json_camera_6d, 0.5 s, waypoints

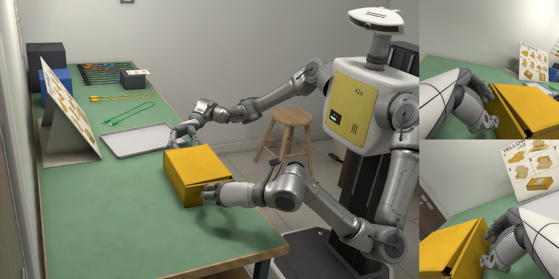R -86 42 1396, 15 83 -54, -96 0 -27, 32, tips 15 26 134, 25 75 135, 7 75 135, -11 75 132. L 19 150 1148, -39 15 91, 92 2 39, 32, tips 14 -26 135, 25 -74 136, 7 -75 135, -11 -76 131. Base. Camera 1510, 7 -89 -44
{"right": {"position": [-0.086, 0.042, 1.396], "rotation": [0.230, -0.556, -0.799, -0.962, -0.003, -0.275], "gripper": 0.032, "thumb": [0.015, 0.026, 0.134], "index": [0.025, 0.075, 0.135], "middle": [0.007, 0.075, 0.135], "ring": [-0.011, 0.075, 0.132]}, "left": {"position": [0.019, 0.150, 1.148], "rotation": [-0.040, -0.988, 0.147, 0.922, 0.020, 0.387], "gripper": 0.032, "thumb": [0.014, -0.026, 0.135], "index": [0.025, -0.074, 0.136], "middle": [0.007, -0.075, 0.135], "ring": [-0.011, -0.076, 0.131]}, "base": [0.000, 0.000, 0.000]}

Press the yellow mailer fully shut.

{"right": {"position": [-0.086, 0.042, 1.397], "rotation": [0.229, -0.556, -0.799, -0.962, -0.003, -0.274], "gripper": 0.032, "thumb": [0.014, 0.027, 0.134], "index": [0.025, 0.075, 0.135], "middle": [0.007, 0.075, 0.135], "ring": [-0.011, 0.075, 0.132]}, "left": {"position": [0.021, 0.109, 1.129], "rotation": [0.187, -0.908, 0.374, 0.957, 0.254, 0.141], "gripper": 0.032, "thumb": [0.014, -0.027, 0.135], "index": [0.024, -0.075, 0.135], "middle": [0.007, -0.075, 0.136], "ring": [-0.011, -0.075, 0.131]}, "base": [0.000, 0.000, 0.000]}
